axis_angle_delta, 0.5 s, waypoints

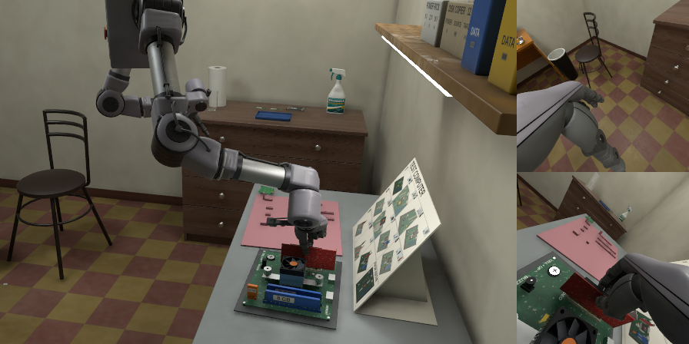R 375 -462 76, 15 7 -99, 47 87 13, 6, tips 14 39 122, 22 60 126, 5 60 125, -12 43 56, -28 40 51. L 219 359 139, 39 3 -92, 69 -67 27, 96, tips 15 12 123, 26 -105 124, 5 -106 125, -16 -106 122, -40 -102 103. Base. Camera -68 -1407 713, 28 88 -38, 96 -29 4

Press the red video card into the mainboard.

right position: -0.2 -0.1 -0.4; rotation: 0.99 0.02 0.16 0.4; gripper: 0.0; thumb: 0.7 3.9 -2.4; index: -0.2 -2.5 -1.2; middle: 0.0 -2.4 -1.3; ring: 0.0 -0.1 0.1; little: 0.0 0.0 0.0
left position: 0.0 0.0 0.0
base: 0.0 0.0 0.0
